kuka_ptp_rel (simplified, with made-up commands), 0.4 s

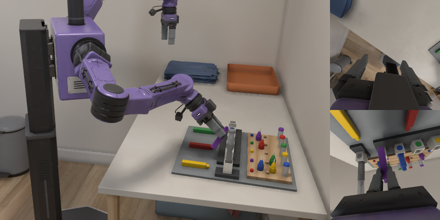R joints 143 98 24 132 7 84 -125, 481 -424 926, 62 -36 -70, 50 86 0, 17. L joints 143 43 47 97 -22 -104 70, 501 241 1102, 0 0 -100, 0 -100 0, 94. Torso joints 735. Base. Camera -106 -1523 1506, 30 87 -38, 95 -31 4

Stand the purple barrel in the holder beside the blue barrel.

R: PTP_REL {A1 -1.72, A2 -4.15, A3 -9.69, A4 -1.35, A5 -28.32, A6 -1.44, A7 19.46}
R: GRIP(0.0)
